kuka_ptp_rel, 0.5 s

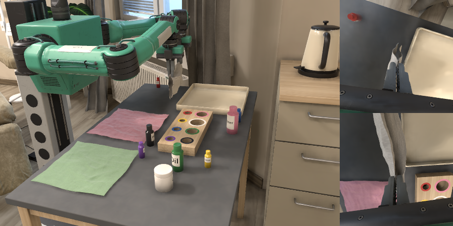R joints 91 10 -80 96 -88 100 -9, 515 68 964, 1 1 -100, 100 10 1, 3. L joints 88 58 -75 118 96 -102 -23, 495 274 967, -1 0 -100, 100 10 -1, 3. Torso joints 539. Base. Camera 917 -1161 1355, -29 87 -41, 95 30 -4

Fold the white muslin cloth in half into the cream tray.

R: GRIP(0.5)
L: GRIP(2.3)
